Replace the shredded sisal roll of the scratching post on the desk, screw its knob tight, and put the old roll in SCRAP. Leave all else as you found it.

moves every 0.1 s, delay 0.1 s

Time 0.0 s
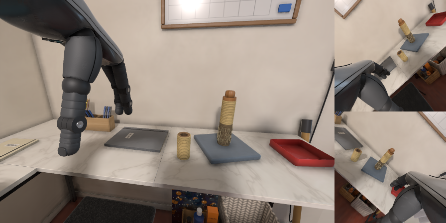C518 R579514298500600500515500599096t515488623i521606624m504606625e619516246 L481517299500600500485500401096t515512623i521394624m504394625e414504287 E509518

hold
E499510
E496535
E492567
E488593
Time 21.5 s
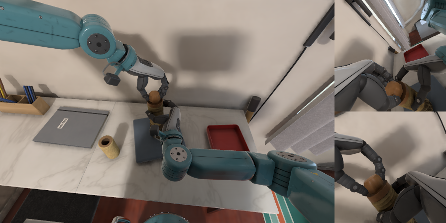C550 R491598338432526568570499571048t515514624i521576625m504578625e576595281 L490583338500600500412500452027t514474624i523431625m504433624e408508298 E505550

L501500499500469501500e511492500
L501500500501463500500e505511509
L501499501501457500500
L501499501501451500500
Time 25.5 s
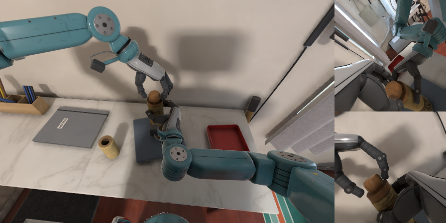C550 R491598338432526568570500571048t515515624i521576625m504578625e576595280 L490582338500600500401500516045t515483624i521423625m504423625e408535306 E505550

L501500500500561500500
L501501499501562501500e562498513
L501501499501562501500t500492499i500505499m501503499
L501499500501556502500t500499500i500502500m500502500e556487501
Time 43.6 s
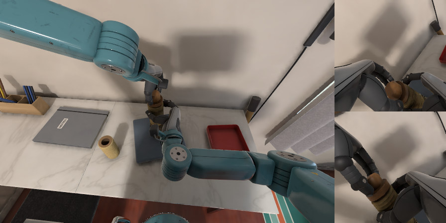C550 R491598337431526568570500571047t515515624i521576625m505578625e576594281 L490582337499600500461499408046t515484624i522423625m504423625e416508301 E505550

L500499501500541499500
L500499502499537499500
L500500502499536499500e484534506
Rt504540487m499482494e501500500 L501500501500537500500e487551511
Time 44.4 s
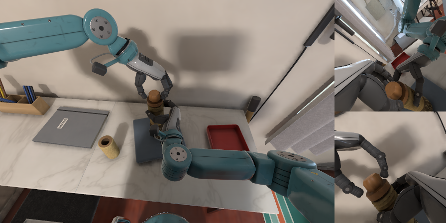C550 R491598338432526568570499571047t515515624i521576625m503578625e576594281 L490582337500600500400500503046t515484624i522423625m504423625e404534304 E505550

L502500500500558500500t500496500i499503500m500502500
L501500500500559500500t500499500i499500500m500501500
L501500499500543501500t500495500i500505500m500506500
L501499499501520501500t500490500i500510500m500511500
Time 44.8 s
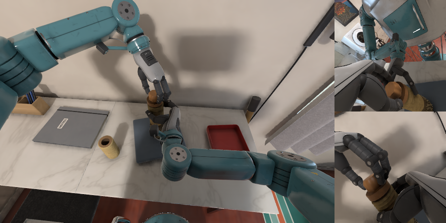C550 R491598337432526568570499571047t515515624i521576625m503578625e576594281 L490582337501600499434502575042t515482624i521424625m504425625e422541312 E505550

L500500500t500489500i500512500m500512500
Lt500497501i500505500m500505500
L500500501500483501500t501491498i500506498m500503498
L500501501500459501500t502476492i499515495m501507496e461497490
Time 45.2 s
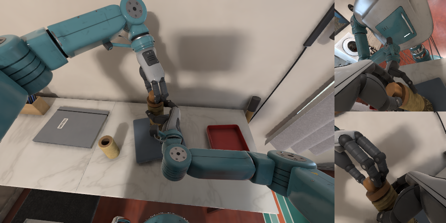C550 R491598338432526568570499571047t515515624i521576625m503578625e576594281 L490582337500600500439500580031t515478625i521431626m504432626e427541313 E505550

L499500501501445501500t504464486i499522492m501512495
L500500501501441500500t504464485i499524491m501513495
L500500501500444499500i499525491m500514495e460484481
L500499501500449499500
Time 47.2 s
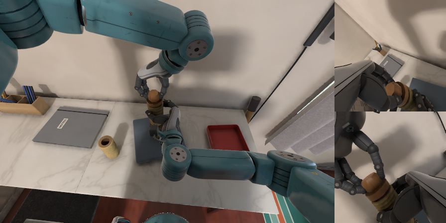C550 R491598337431526568570499571047t515515624i521576625m503578625e576594280 L490581337500600500597500477027t516475624i521432625m504432625e449513308 E505550

hold
hold
L500487500500501500500
L497474499500503500500e498479491
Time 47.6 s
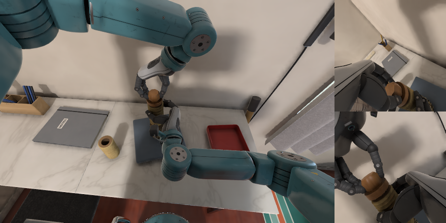C550 R491598337431526568570499571047t515515624i521576625m503578625e576594280 L490580337500600500599500484027t516475624i521432625m504432625e452513308 E505550

L488470499500512500500t500472490e486468486
L478474498500521500500e469471487
L468479498500528500500e453476487
L463483497500532500500
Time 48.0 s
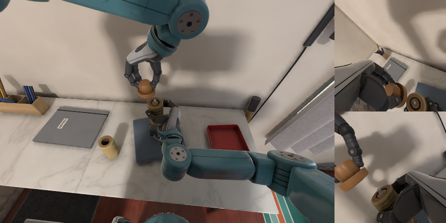C550 R491598338431526568570499571047t515515624i521576625m503578625e576594281 L484569337500600500593500463026t515474624i521434625m504431625e445503303 E505550

L461485497500534500500
L461486497500535500500
L462486497500535500500
L462486496500535500500
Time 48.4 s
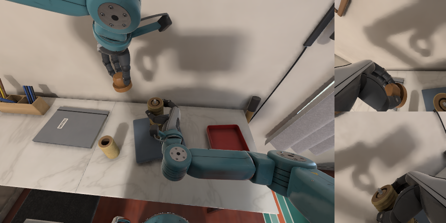C550 R491598338431526568570499571047t515515624i521576625m503578625e576594281 L467562335500600500563500422026t515474624i521434625m504431625e419498296 E505550

L461486496500534501500
L461486497499534501500
L461486497499535500500
L461486497500535500500
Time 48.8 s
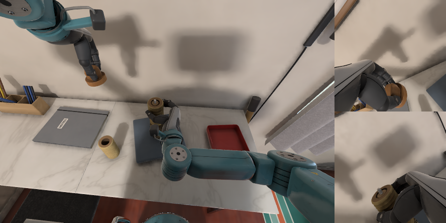C550 R491598338431526568570499571047t515515624i521576625m503578625e576594281 L451556334500600500517500401026t514474624i521434625m504431625e391506282 E505550

L460486497500535500500
Rt502539488m501482494 L461486497500534501500
L466488497500531501500
L473490498500525500500
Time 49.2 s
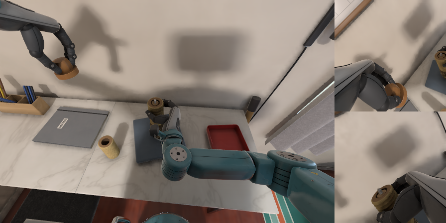C550 R491598338431526568570499571047t515515624i521576625m503578625e576594281 L434550333500600500467500405026t514474624i521434625m504431625e374522266 E505550

L484494499500515500500
Lt502474491i499515495m501512495
hold
hold
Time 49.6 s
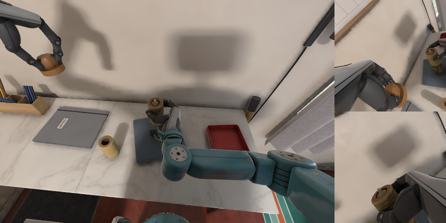C550 R491598338431526568570500571047t515515624i521576625m504578625e576594281 L429548332501600500450501413026t514474624i521434625m504431625e371527262 E505550

hold
Lt503472490i499516494m501513495
hold
L500500501
hold
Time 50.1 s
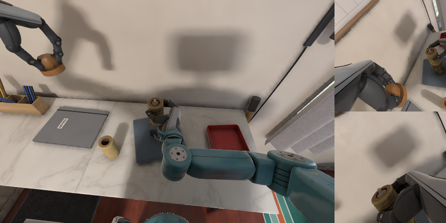C550 R491598338431526568570500571047t515515624i521576625m504578625e576594281 L429549332500600500451500413026t515474624i521435624m504431625e371527262 E505550

hold
hold
R501484499
R501467499
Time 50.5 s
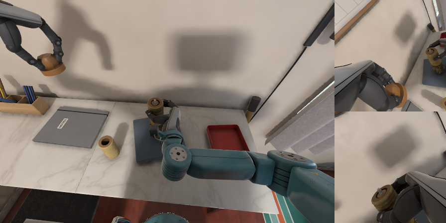C550 R491598337432526568570500571047t515515624i521576625m504578625e576594281 L429549333500600500451500413026t515474624i521435624m504431625e371527262 E505550

R501454499e497486514
R500451500e494483517
R500450500e489488513
R501451500e485494507
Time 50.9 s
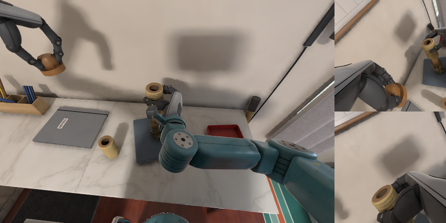C550 R491578338432526568570500571047t514515624i521576625m504578625e574589286 L429549333500600500451500413026t515474624i521435624m504431625e371527262 E505550

R508458500500504500500e483501502
R518468502500509500500e482507496
R527483503500514501500e485515489
R533497504501518501500e488520483
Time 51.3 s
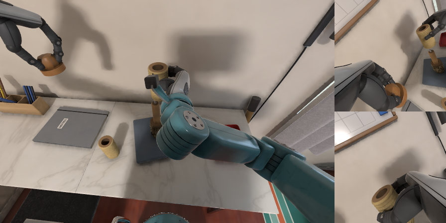C550 R496563338437526573576500565047t514515624i521576625m504578625e568589287 L429549333500600500451500413026t515474624i521435624m504431625e371527262 E505550

R535513505501519500500e492526476
R534525505501519500500e496528471
R530537504500517500500e502527468
R526545504500515500500
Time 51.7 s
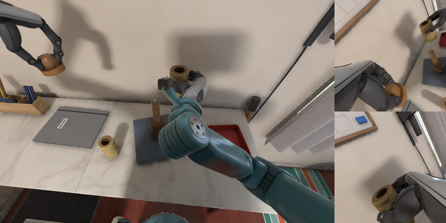C550 R512569341459526587591500542047t514515624i521576625m504578625e564599277 L429549333500600500451500413026t515474624i521435624m504431625e371527262 E505550

R522550503500512500500
R519552503501510500500
R518552503500510500500e511510480
R517552502500510500500e507508484
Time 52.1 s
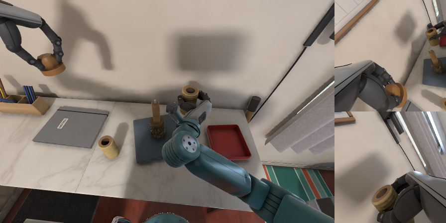C550 R521591342474526593596500526047t514515624i521576625m504578625e568607266 L429549333500600500451500413026t515474624i521435624m504431625e371527262 E505550

R517552502500509500500e504507485
R517551503500509500500e501506486
R514547502499508500500e498505489
R510542501499505500500e497504493
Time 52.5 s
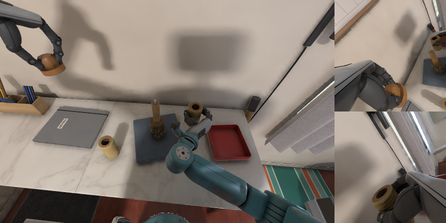C550 R529613344488525596599500513047t514515624i521576625m504578625e570610259 L429549333500600500451500413026t515474624i521435624m504431625e371527262 E505550

R506535500499503500500e499501498
R503528500e499500500
R500516500
R499506500
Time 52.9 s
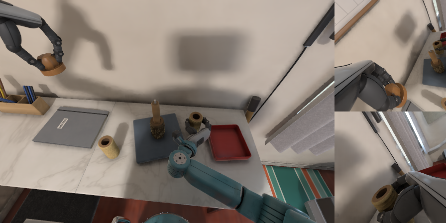C550 R532626344491526596600500509047t514515624i521576625m504578625e570611258 L429549333500600500451500413026t515474624i521435624m504431625e371527262 E505550

hold
hold
R500506501
R500511502501500500500t503530493i499480496m501486496
R500509502t501511499i500493499m500495499 Lt504471490i499516495
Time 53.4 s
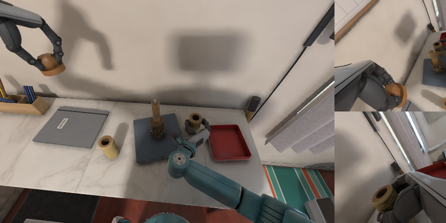C550 R531628344491526596600500509047t514515624i521576625m504578625e569611257 L429549333500600500451500413026t515474624i521435624m504431625e371527262 E505550

Rt500499500i500501500m500501500
Rt500499500i500501500
Rt500499500i500502500m500502500
Rt500499500i500502500m500502500
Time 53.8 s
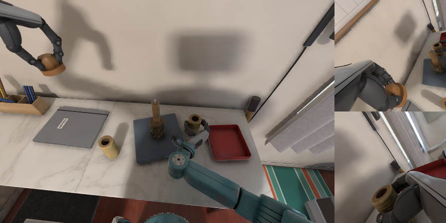C550 R531630345491525596600500509052t515512624i521578626m504579625e568611257 L429549333500600500451500413026t516474624i521434625m504431625e371527262 E505550

Rt500495500i500505500m500505500 Lt502472490
Rt500490500i500510500m500510500
Rt500490500i500511500m500511500
Rt500494500m500506500
Ri500503500
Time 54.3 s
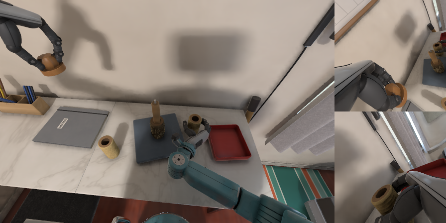C550 R531630345491525596600500509069t514504624i521588626m504589625e568611257 L429549333500600500451500413026t516474624i521434625m504431625e371527262 E505550

Rt501500500
R500497499t501498500i500503500m500503500
R500485495t500492500i500509500m500509500
R500471490t500491500i500510500m500510500
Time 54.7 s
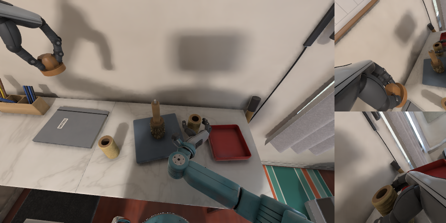C550 R531629344491525596600500509076t515501624i521592626m504592625e568611257 L429549333500600500451500413026t516474624i521434625m504431625e371527262 E505550

R497461487500497500500t500493500e513498500
R493460485500493500500e514497501
R485473486500488500500e513498499
R478489487500484500500e512499497
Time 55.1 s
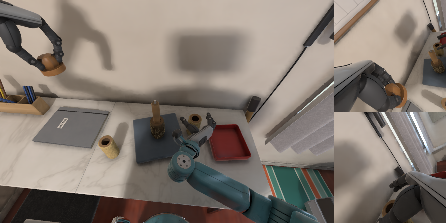C550 R529614338484526595599500516094t515492624i521601626m504601625e573611257 L429549333500600500451500413026t516474624i521434625m504431625e371527262 E505550

R474498488500482500500e513499497
R474500489501481500500 Lt501473490i499516495
R474501490501481500500
R474504490500481500500
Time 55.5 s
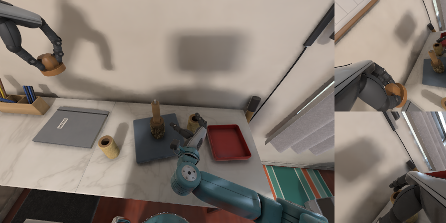C550 R517612333460526588591500541094t515493624i521601626m504601625e578610255 L429549333500600500451500413026t515474624i521434625m504431625e371527262 E505550

R474509490500481500500
R475513491500482500500
R478518492500484500500
R482519494500487500500e507496503
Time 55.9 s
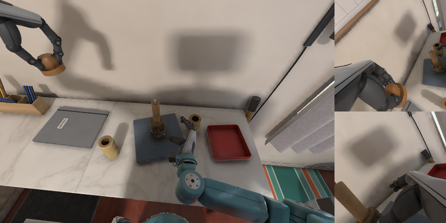C550 R505617329438526574577500564094t515493624i521601626m504601625e583609255 L429548333500600500451500413026t515474624i521434625m504431625e371527262 E505550

R490513496500492500500
hold
hold
hold
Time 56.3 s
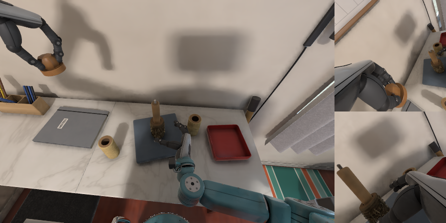C550 R501621327431526568570500571094t515493624i521601626m504601625e584608256 L429549333500600500451500413026t515474624i521434625m504431625e371527262 E505550

R493502507
R487504514t500503500i500498500m501497500
R482505518t500505500i500496500m501495500 L500500500
R482505519
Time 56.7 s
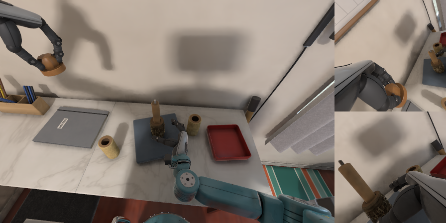C550 R498622331431526568570500571090t515494625i521600626m504600625e581609257 L429549333500600500451500413026t515474624i521434625m504431625e371527262 E505550

R484505516t500504500i500497500m500495500
R487503512t500504500i500497500m500496500
R492501507i500497500
Rt500501500i500501500m499500500
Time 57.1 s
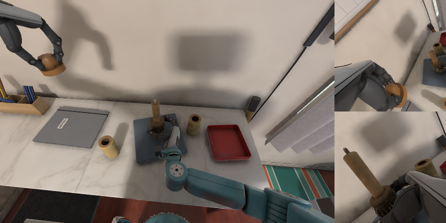C550 R491624337431525568570500571080t515500625i521595626m504594625e573609261 L429549333500600500451500413026t515474624i521434625m504431625e371527262 E505550

Rt500507500i500497500m500497500
Rt500501500i500499500m500498500
Rt500506500i500493500m500492500
Rt500509500i500490500m500488500
Rt500511500m500488500
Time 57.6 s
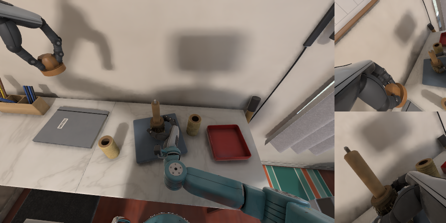C550 R491624337431526568570500571073t515504625i521592626m504590625e572609262 L429549333500600500451500413026t515474624i521434625m504431625e371527262 E505550

Rt500510500i500490500m500488500
Rt500510500i500490500m500488500
Rt500496500i500489500m500500499
Rt500504499i500497499m500497499
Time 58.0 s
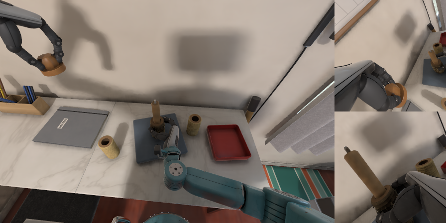C550 R491624337431526568570500571051t515513625i521579626m504578626e573609262 L429549333500600500451500413026t515474624i521434625m504431625e371527262 E505550

Rt501521496i500490497m500492497
Rt503538491i499482496m500487497
R500497500t503540489i499478495m500485496
R501484500t503541488i499475494m500482496e504497506
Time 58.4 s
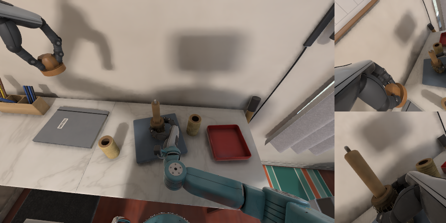C550 R491624337431526568570500571048t515515624i521577625m504578625e572609262 L429549333500600500451500413026t515474624i521434625m504431625e371527262 E505550

R501467500i499474493m501481495e505495509
R501454499e504493510
R501449499e502492512
R501448499e499492514
